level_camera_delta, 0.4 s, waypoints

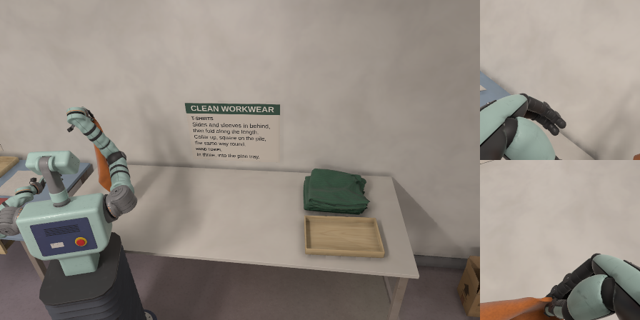R -815 833 1717, 22 79 58, -45 -44 78, 0, tips 12 34 105, 18 41 105, 3 41 106. L -1039 1126 1630, 86 18 48, 49 -1 -87, 45, tips 13 -10 104, 18 -68 105, 4 -68 105. Base. Camera 1449, -3 55 83, 100 6 0

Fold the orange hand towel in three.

R496502499500501470500t507542472i495473483m501485490 L501498502502509495499t500500500i500500500m500500500 B500500500
